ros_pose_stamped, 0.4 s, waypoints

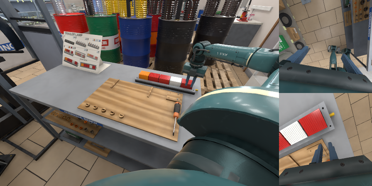R 311 -627 93, -1 -1 -100, -96 -28 1, 20. L 401 361 356, 0 -1 -100, 0 -100 1, 110. Base. Head -40 40. Camera 94 -55 476, 58 -49 -65, -64 -77 0
right_pose: {position: {x: 0.3109, y: -0.6273, z: 0.0932}, orientation: {x: 0.799, y: -0.602, z: 0.001, w: 0.006}}
right_gripper: {position: 0.0197}
left_pose: {position: {x: 0.4007, y: 0.3606, z: 0.3562}, orientation: {x: 1.000, y: -0.002, z: 0.000, w: 0.007}}
left_gripper: {position: 0.1100}
base: {forward: 0.0000, left: 0.0000, turn_left: 0.000}
head: {pan: -0.700, tilt: 0.702}

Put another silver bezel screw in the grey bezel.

right_pose: {position: {x: 0.3139, y: -0.5868, z: 0.0932}, orientation: {x: 0.638, y: -0.770, z: 0.001, w: 0.005}}
left_pose: {position: {x: 0.4004, y: 0.3605, z: 0.3565}, orientation: {x: 1.000, y: -0.002, z: 0.000, w: 0.007}}
base: {forward: 0.0002, left: 0.0001, turn_left: 0.000}
head: {pan: -0.699, tilt: 0.702}
